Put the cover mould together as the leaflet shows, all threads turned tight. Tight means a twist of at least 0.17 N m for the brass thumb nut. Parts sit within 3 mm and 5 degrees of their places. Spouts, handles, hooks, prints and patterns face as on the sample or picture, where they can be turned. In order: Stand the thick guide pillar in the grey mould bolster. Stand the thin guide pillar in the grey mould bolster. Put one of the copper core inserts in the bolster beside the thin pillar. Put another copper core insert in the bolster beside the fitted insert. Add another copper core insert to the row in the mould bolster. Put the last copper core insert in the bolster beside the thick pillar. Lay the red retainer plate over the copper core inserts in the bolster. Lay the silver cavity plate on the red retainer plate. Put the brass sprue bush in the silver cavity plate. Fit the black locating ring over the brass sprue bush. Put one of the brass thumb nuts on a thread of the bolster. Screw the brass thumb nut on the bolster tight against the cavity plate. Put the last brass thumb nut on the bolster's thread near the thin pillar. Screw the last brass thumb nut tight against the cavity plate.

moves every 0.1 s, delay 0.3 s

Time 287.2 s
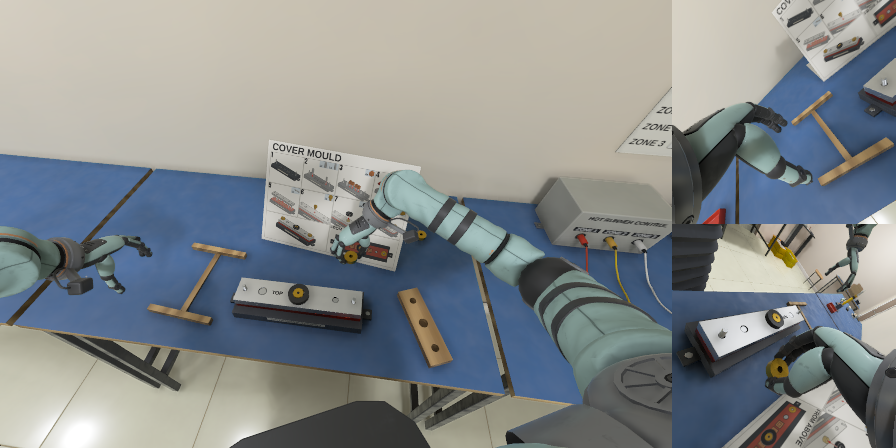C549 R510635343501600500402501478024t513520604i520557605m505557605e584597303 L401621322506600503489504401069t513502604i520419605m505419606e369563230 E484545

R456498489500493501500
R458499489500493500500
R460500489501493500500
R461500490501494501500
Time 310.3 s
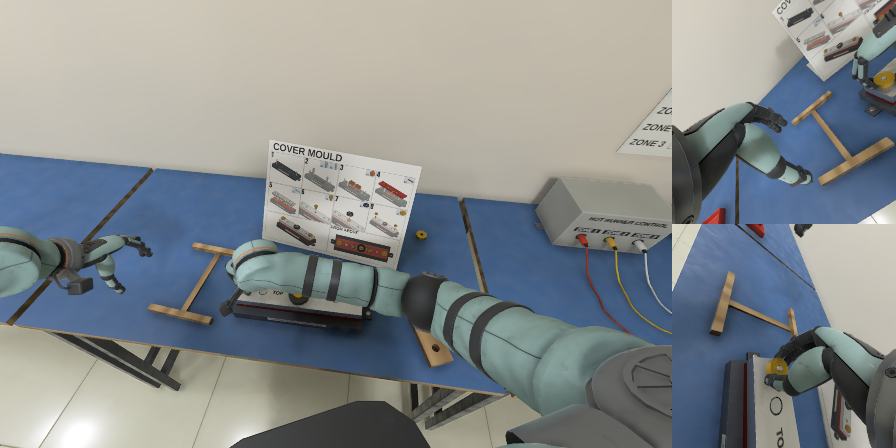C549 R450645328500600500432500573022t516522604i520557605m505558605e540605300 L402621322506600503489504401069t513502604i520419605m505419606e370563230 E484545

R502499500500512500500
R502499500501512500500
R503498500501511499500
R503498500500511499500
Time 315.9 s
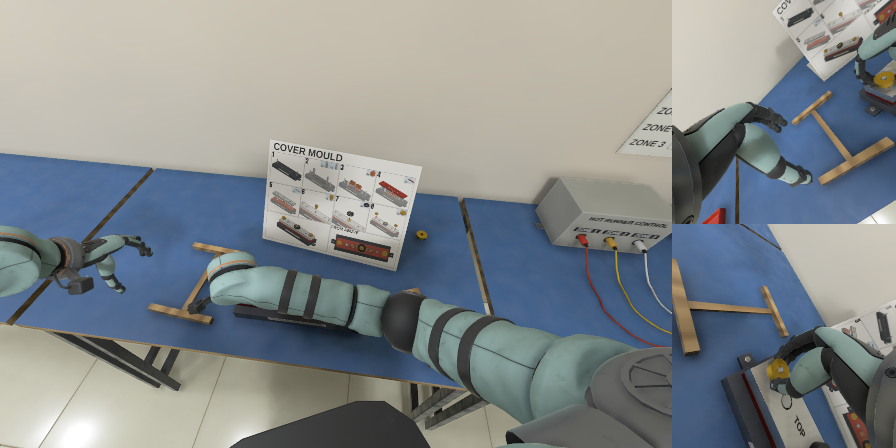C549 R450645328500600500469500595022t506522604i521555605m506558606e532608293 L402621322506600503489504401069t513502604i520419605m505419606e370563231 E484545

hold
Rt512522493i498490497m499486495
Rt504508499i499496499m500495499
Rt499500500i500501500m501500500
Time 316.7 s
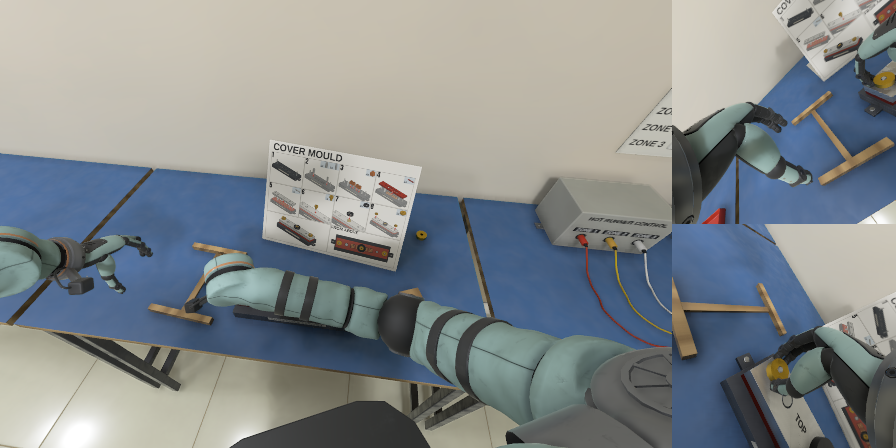C549 R450645328500600500472500596024t505521604i522557605m506560606e531608292 L402621322506600503489504401069t513502604i520419605m505419606e370563231 E484545

Rt504492500i499509500m500506499
Rt505494500m499504499
Ri499503500
R502498500t503499500
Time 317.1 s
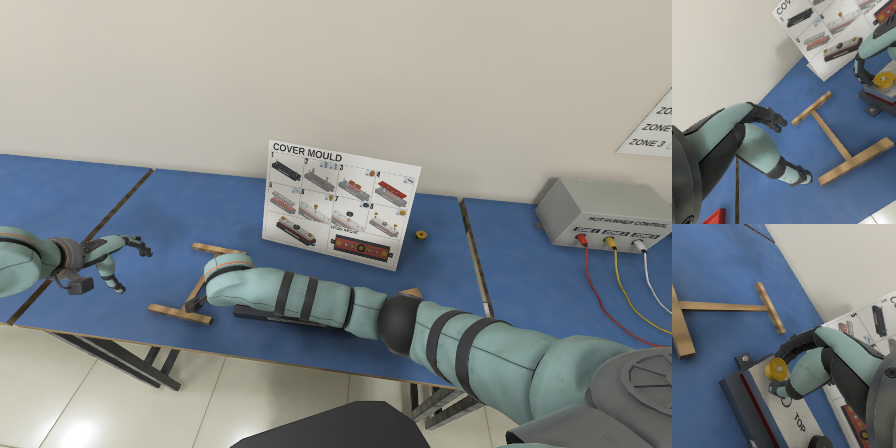C549 R450645329500600500473500596032t507517604i521561605m506563606e530608292 L402621322506600503489504401069t513502604i520419605m505419606e370563231 E484545

R506495501
R513491502500499500500
R524489503500497500500
R535489505500496499500t501498500i500502500m500502500
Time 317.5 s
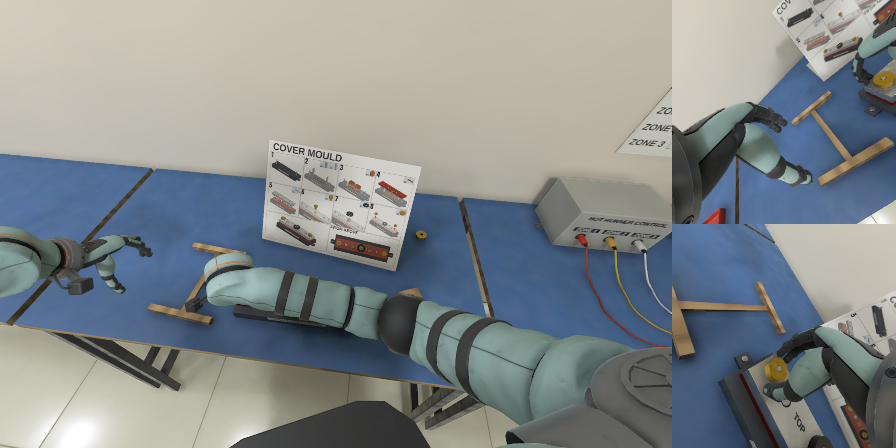C549 R450645329500600500473500596041t512513604i520566605m505566605e530608292 L402621322506600503489504401069t513502604i520419605m505419606e370563231 E484545

R544489506500496499500e539507505
R550490506500496500500e546505505
R552491506500495500500e548504502
R552492505499495499500e548501500
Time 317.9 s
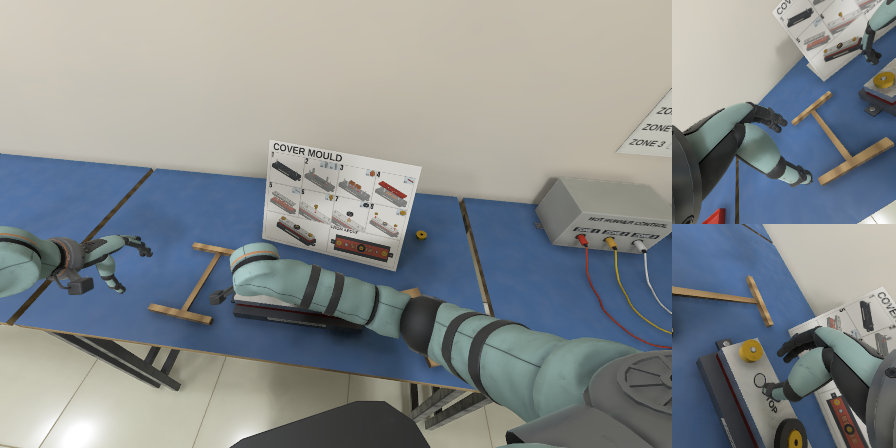C549 R462641331500600500468500595042t513512604i520567605m505567605e539611293 L402621322506600503489504401069t513502604i520419605m505419606e370563231 E484545

R553493504499496499500e549497499
R553494503500496499500
R553495503500495499500
R553496503499495499500
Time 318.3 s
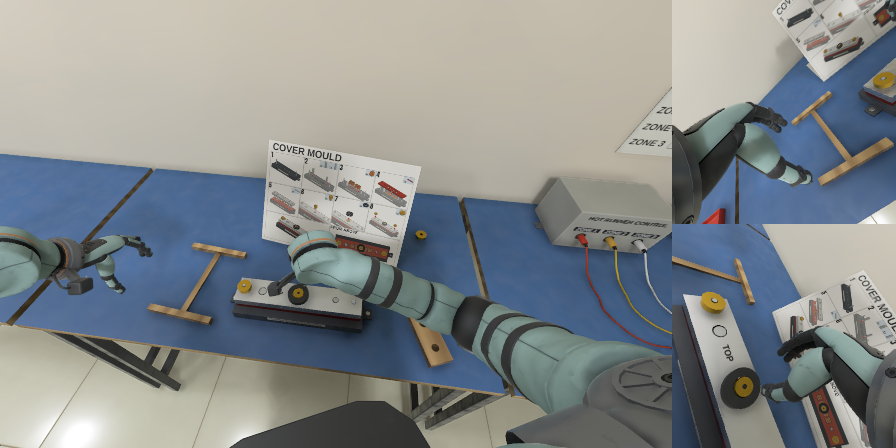C549 R484637334500600500462500592044t513511604i520568605m505568605e561613294 L401621322506600503489504401069t513502604i520419605m505419606e369563231 E484545

R553497503499496500500
R552497503499496500500
R552497504499495499500
R552498505500495500500
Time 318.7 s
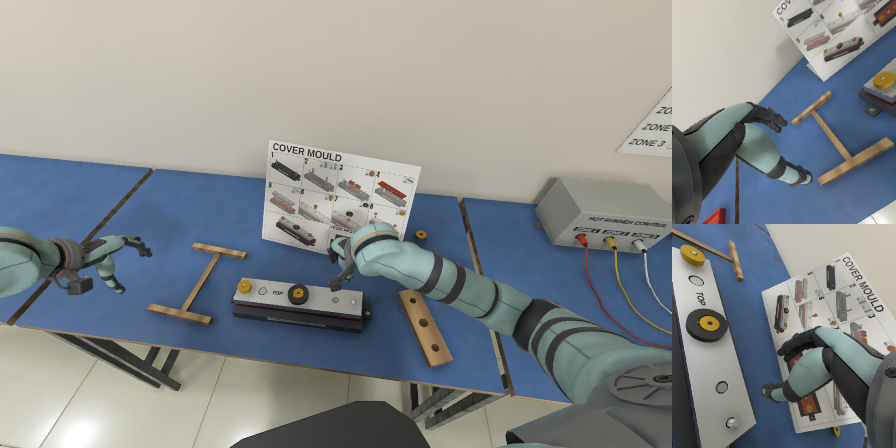C549 R508635336501600500455500589044t513511604i520568605m505568605e584609291 L401621322506600503489504401069t513502604i520419605m505419606e369563231 E484545

R552499506500495500500
R551500507500495500500
R550501510500495500500
R549502514499495500500
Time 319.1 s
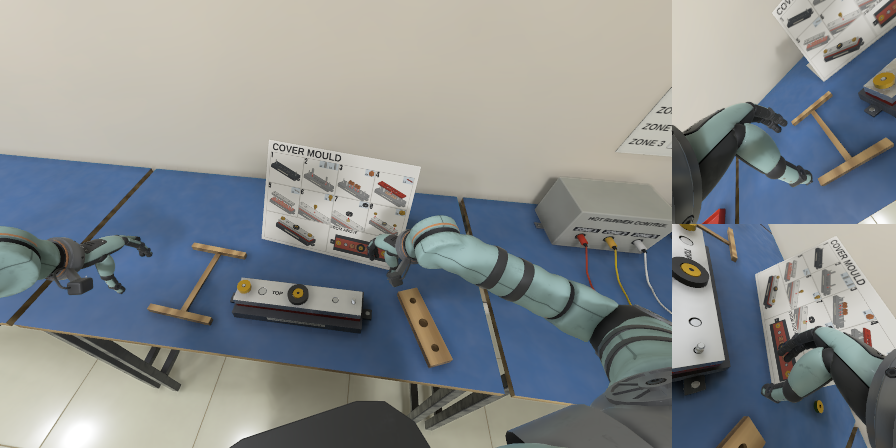C549 R531635338501600500448501586044t513511604i520568605m505568605e605599284 L401621322506600503489504401069t513502604i520419605m505419606e369563231 E484545

R546504521499494500500
R542506527500493500500
R535508534501493500500
R526509541501493500500
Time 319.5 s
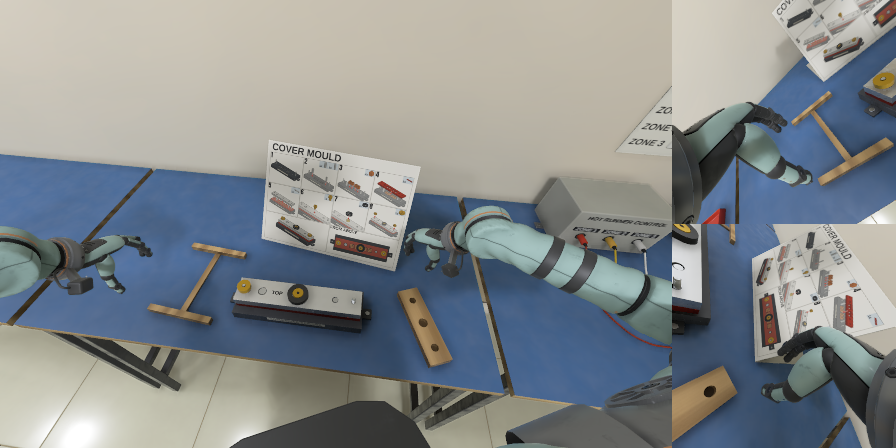C549 R553636344501600499441501581044t513511604i520568605m505568605e619585277 L401621322506600503489504401069t513502604i520419605m505419606e369563231 E484545

R515510546501493500500
R506511547501494500500
R499512542501495499500
R495512535501495499500
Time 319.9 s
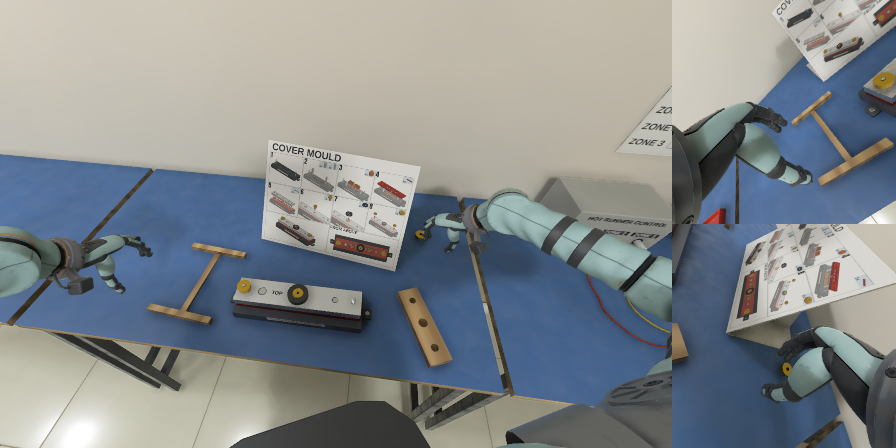C549 R567640361500600499433501574044t513511604i520568605m505568605e619581281 L401621322506600503489504401069t513502604i520419605m505419606e369563231 E484545

R494510524501496499500
R494508513
R496504504
hold
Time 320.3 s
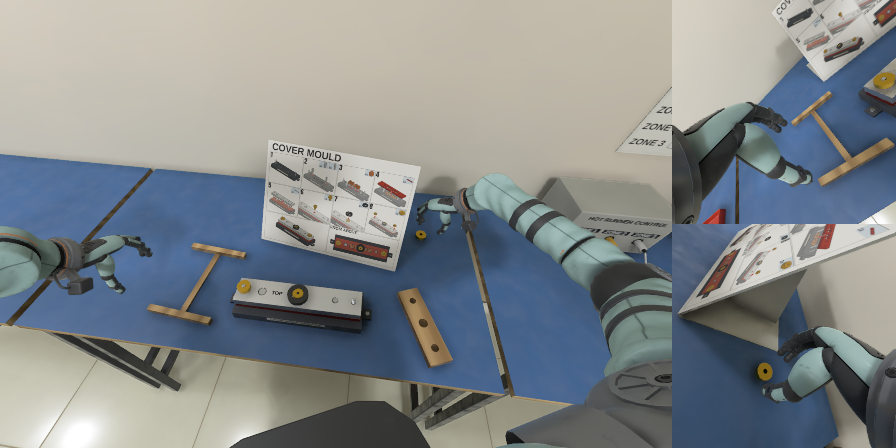C549 R567646379499600499428500569044t513511604i520568605m505568605e605588294 L401621322506600503489504401069t513502604i520419605m505419606e369563230 E484545

hold
hold
R500499500
hold
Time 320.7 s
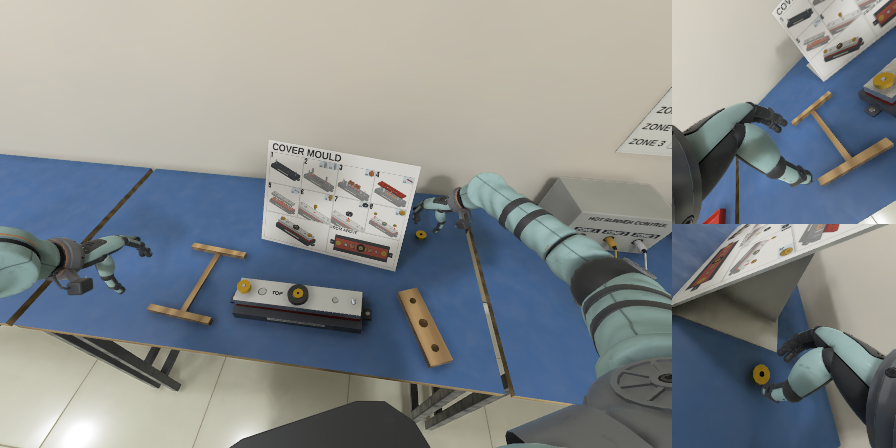C549 R566648381500600500427500568044t513511604i520568605m505568605e600590298 L401621322506600503489504401069t513502604i520419605m505419606e369563230 E484545

R499501499
R498507499
R498514500
R499519500
